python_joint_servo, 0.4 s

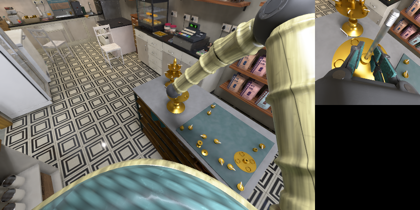R joints 121 -10 34 100 50 48 137, 825 147 1049, 79 0 -62, 1 -100 0, 28. Torso joints 800. Base. Camera 125 30 1647, 62 26 -74, 39 -92 0
arm.servo_j([2.111, -0.179, 0.596, 1.751, 0.873, 0.846, 2.387])
arm.gripper.move(0.028)
torso.move(0.800)
base.move(0.000, 0.000, 0.000)

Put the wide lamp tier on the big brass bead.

arm.servo_j([2.111, -0.177, 0.597, 1.752, 0.873, 0.846, 2.386])
arm.gripper.move(0.042)
